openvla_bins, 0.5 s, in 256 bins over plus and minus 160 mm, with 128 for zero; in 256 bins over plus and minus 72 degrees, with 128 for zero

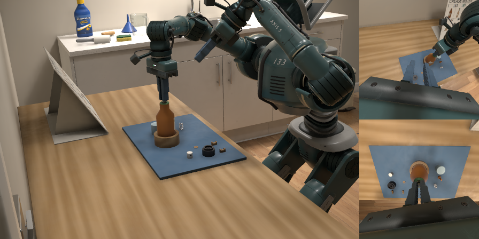R -51 -74 1409, 5 93 36, -57 -26 78, 8. L 58 -178 1230, -64 66 39, 15 -39 91, 23. Base. Camera 613, -6 -93 -36

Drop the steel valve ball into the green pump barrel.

129 138 132 128 128 128 13 128 128 128 128 128 128 52 128 128 128
